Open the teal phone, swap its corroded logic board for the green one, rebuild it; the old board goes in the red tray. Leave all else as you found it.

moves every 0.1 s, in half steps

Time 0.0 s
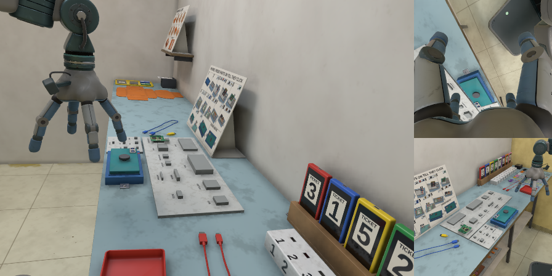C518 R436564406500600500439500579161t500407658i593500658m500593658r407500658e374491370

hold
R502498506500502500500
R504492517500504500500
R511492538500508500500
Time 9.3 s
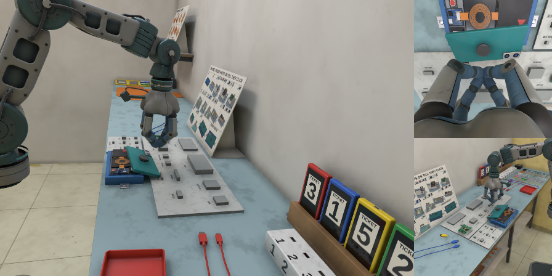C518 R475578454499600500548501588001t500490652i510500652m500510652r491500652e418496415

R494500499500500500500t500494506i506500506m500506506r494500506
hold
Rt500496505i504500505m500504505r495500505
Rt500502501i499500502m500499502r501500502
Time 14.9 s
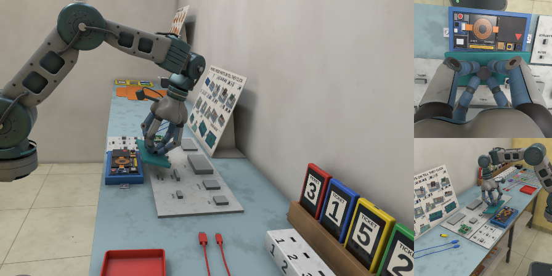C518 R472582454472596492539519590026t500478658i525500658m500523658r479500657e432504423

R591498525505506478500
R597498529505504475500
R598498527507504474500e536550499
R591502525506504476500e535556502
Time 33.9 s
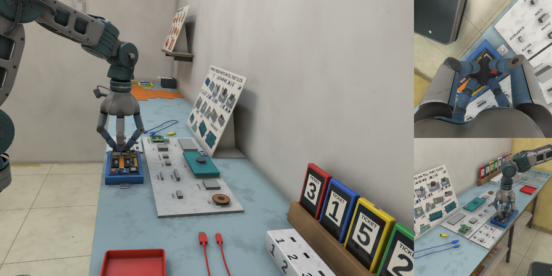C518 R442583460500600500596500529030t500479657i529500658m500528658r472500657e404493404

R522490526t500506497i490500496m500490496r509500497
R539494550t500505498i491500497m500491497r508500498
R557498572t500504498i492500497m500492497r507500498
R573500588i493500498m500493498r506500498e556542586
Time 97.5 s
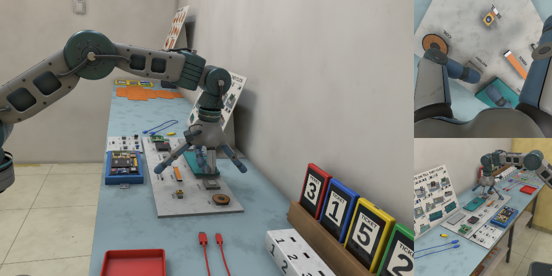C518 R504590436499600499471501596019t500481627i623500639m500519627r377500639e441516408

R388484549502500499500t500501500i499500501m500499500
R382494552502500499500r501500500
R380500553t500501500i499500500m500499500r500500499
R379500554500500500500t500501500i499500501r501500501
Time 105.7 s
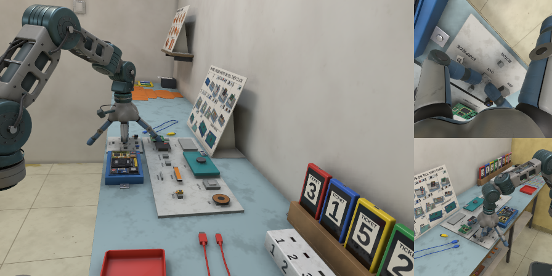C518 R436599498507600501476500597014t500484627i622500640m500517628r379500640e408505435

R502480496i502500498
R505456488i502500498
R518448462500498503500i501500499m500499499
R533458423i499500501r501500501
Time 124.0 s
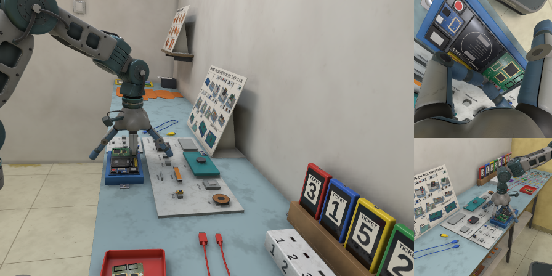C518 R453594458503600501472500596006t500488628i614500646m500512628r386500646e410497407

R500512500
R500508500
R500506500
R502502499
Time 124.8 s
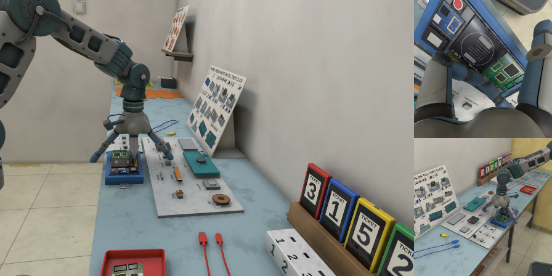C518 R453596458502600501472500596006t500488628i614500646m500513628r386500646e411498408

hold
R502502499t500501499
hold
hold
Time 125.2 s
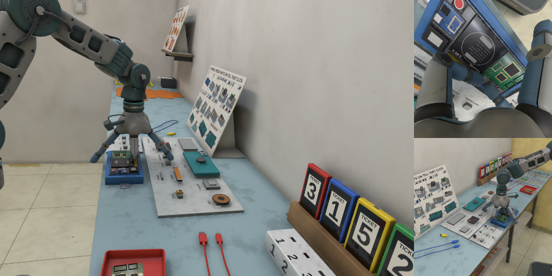C518 R453596458502600501472500596006t500488628i614500646m500513628r386500646e411498408

hold
Rm500499499
Rt500500501m500499500
Rt500498500m500502500
Rt500497500
Rm500502500
hold
R498498501
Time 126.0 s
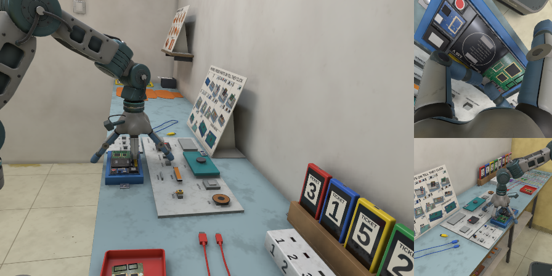C518 R453596458502600501472500596010t500486627i614500646m500515628r386500646e411498407

R498496501
R495488509t500499500i501500499r499500499
R487478529i505500496r495500496
R476478556500502500500t500498500i507500494m500501500r493500494e495504525
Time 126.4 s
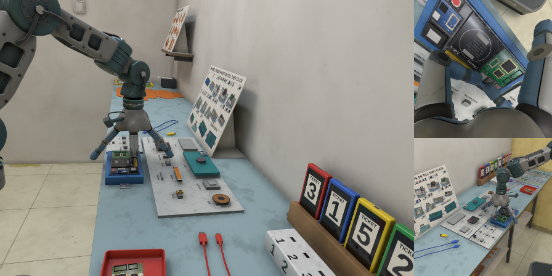C518 R452594460502600501472500596011t500485628i615500645m500515628r385500645e410498408

R465486583i507500494r492500494e497514544
R455496602500504500500i506500495r494500495
R453500612
R456502607502504499500
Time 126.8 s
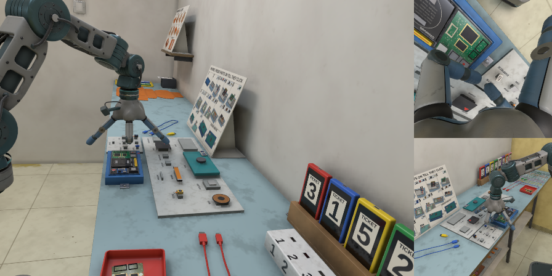C518 R443592481503600501474500597014t500484628i623500639m500516628r377500639e410501421

R460502596m500500499
R468504574502502499500
R478508549
R489508525
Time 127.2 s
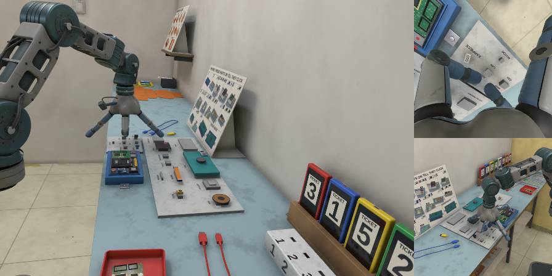C518 R437593496503600501476500597013t500484628i624500638m500516627r376500638e409504433

R498504510
R501502502500500500500
hold
hold
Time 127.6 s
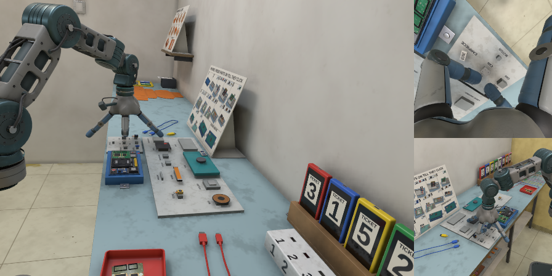C518 R436593498503600501476500597013t500484628i624500638m500516627r376500638e409504434

R499510498
R499520498
R500522500
R500518500
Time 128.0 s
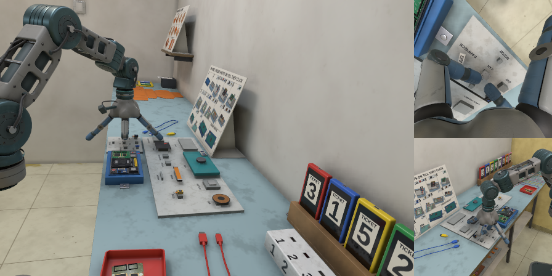C518 R436597498503600501476500597013t500484628i624500638m500516627r376500638e409505435

R500512500
R500510500
R500506500
R500504500
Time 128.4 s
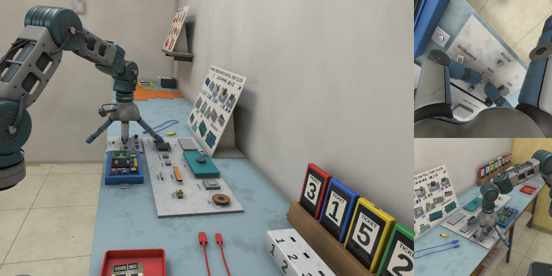C518 R436599498503600501476500597013t500484628i624500638m500516627r376500638e409506436

R500502500
Rt500505500m500495500
hold
Rt500505499m500495500
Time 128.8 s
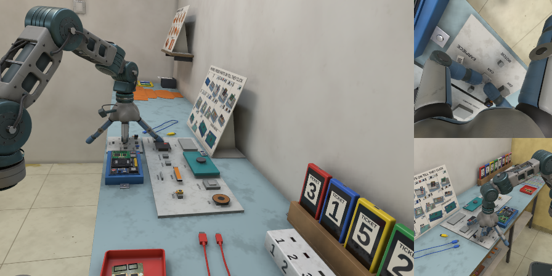C518 R436599498503600501476500597010t500486628i624500638m500514627r376500638e409506436

Rt500501498m500499498
Ri499500501r501500501
Ri498500502r502500502
hold
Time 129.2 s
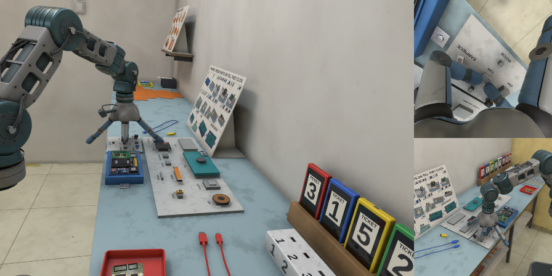C518 R436599498503600501476500597010t500486628i623500639m500514628r377500639e409506436

hold
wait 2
R500498500i499500501r501500501
hold
R500496500
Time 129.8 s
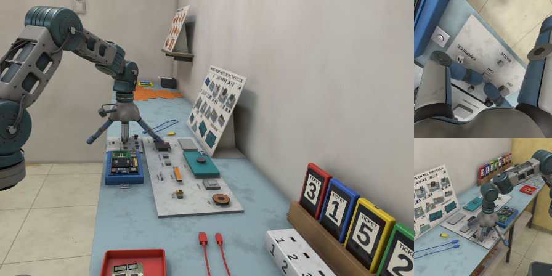C518 R436599498503600501476500597010t500486627i621500641m500515627r379500641e409506436

R500496500
R500494500
R500492500
R500488500
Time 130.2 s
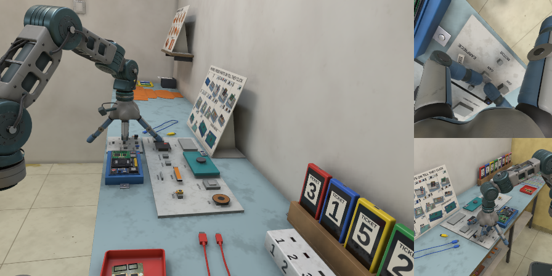C518 R436598498503600501476500597010t500486627i621500641m500515627r379500641e409505435

R500482500
R500482500
hold
hold
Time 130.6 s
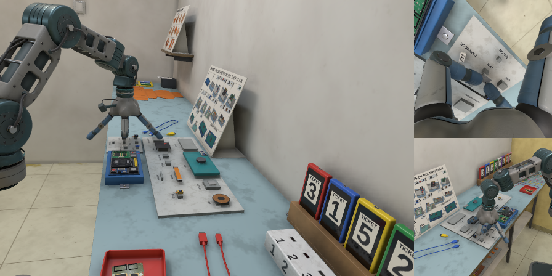C518 R436595498503600501476500597010t500486627i621500641m500515627r379500641e409504434

hold
R502490493t500501500m500498498
R505480481i499500501r501500501
R514480454500498500500
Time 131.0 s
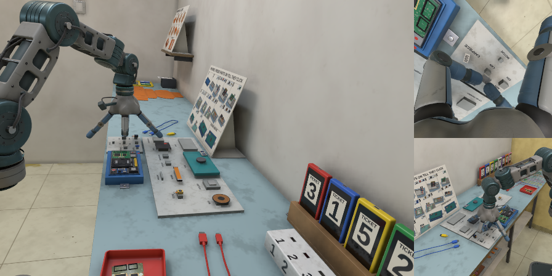C518 R437592495503600501476500597010t500486628i621500641m500514627r379500641e409503433

R521488428
R527494407500496500500
R530498395
R530500395498496501500
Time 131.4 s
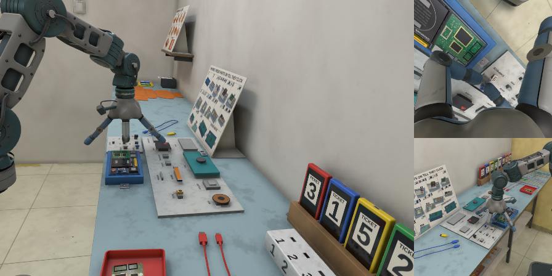C518 R443591475504600501474500596010t500486628i620500642m500514627r380500642e408499418

R526502403498496501500e494494430
R519506429e495498450
R513510453500498500500
R508514478
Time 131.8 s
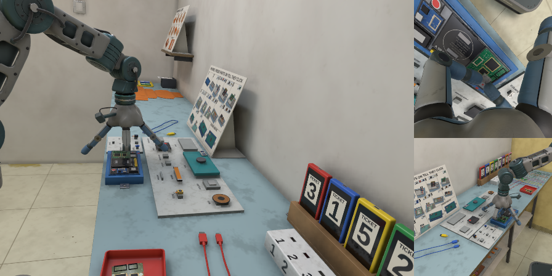C518 R447593461503600501471500596010t500486628i620500642m500514627r380500642e407497407

R502514490
R500512500
R500510503
R500508500
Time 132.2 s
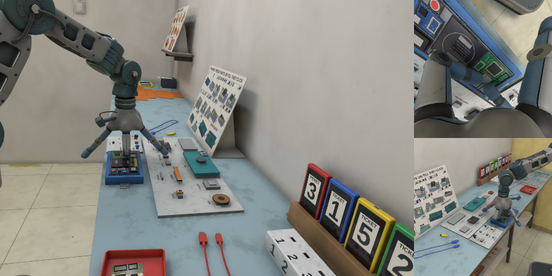C518 R447595461503600501471500596010t500486628i620500642m500514627r380500642e408498407

R500506500
R500504500
R500504500
R500504500
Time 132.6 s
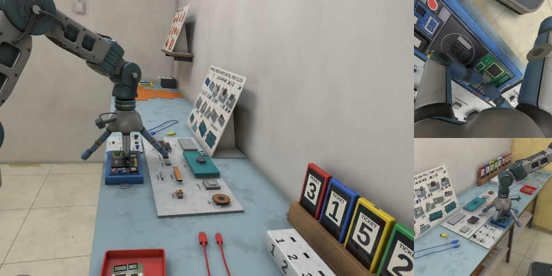C518 R447596461503600501471500596010t500486628i620500642m500514627r380500642e408498408

R500504500
R500504500
R500506500
hold
hold
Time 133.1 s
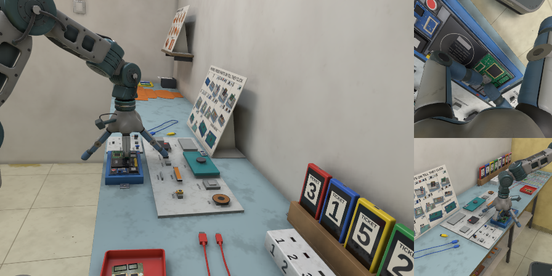C518 R447597461503600501471500596010t500486627i620500642m500515627r380500642e408498408

R500502500
R500498500m500499500
hold
Rt500499500m500501500
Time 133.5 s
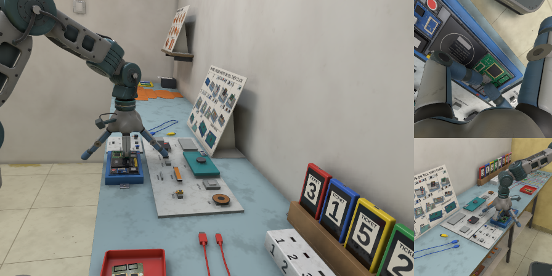C518 R447596461503600501471500596010t500486628i620500642m500515627r380500642e408498408

R500496500t500498500m500502500
R503490497
R521474491t500498500i502500499m500501500r498500499
R546462480498500501500t500496500i503500497m500503500r497500497
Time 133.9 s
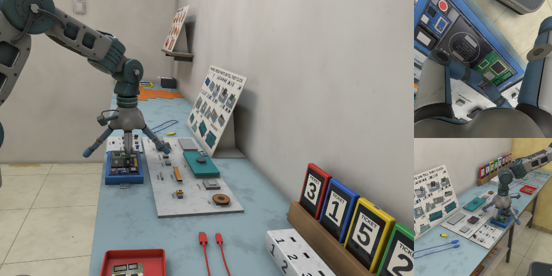C518 R450593460503600501471500596014t500484628i620500641m500517627r380500642e408497407

R577470467
R601488455500500503500i503500497r497500497
R612498451500500503500
R614500449
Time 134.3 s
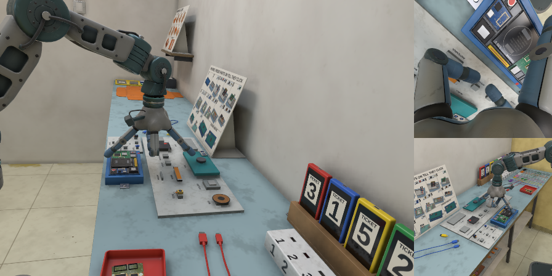C518 R471590451501600501471500596019t500481628i624500639m500519627r376500639e417500406

R614500449498500501500
R614500449
R615502451498502501500e572550502
R612502453
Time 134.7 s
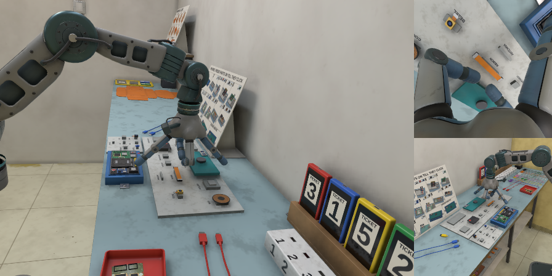C518 R495590440499600500471500596019t500481628i624500638m500519627r376500638e432509407

R602506454500500500500
R587510464500500500500
R559516477
R532520489499500498500
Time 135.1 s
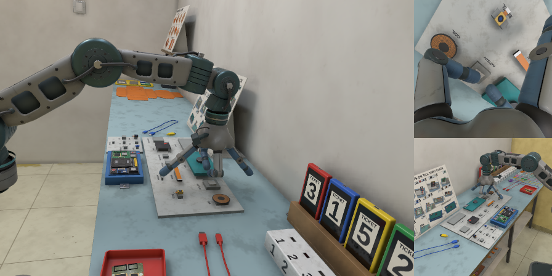C518 R511592433497600500471499596019t500481628i624500638m500519627r376500638e445519408

R513512497
hold
hold
R498500501
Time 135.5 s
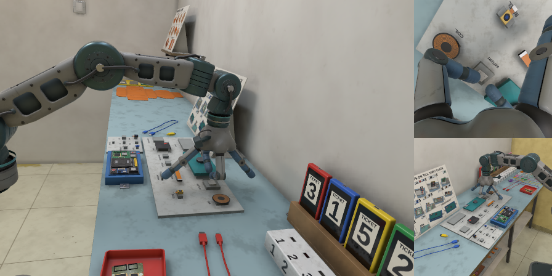C518 R512593433498600499471500596019t500481628i624500638m500519627r376500638e446521409

R500502500
R500510500
R498520501
R498522501
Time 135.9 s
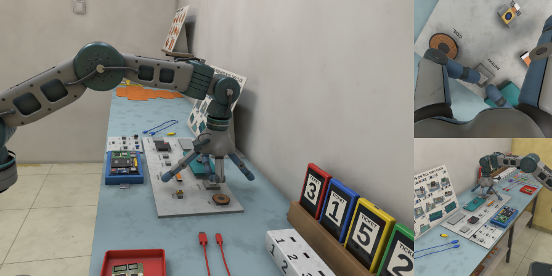C518 R512596433498600499471500596019t500481628i624500638m500519627r376500638e446521409

R500518500
R500512500
R500510500
R500506500
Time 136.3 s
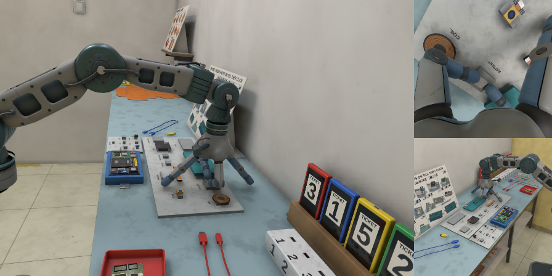C518 R512599433498600499471500596019t500481628i624500638m500519627r376500638e446522409

R500506500
hold
Rt500505500m500495500
hold
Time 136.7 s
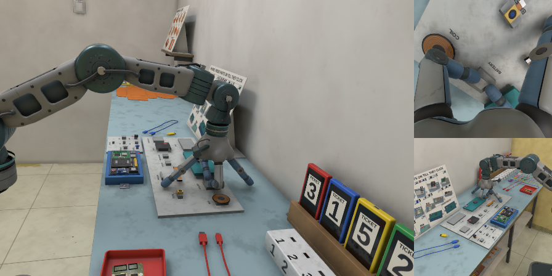C518 R512599433498600499471500596018t500482628i624500638m500518627r376500638e447522409

Rt500505500m500495500
Rt500500499m500499499
Ri499500501m500499498r501500501
Ri498500502r502500502
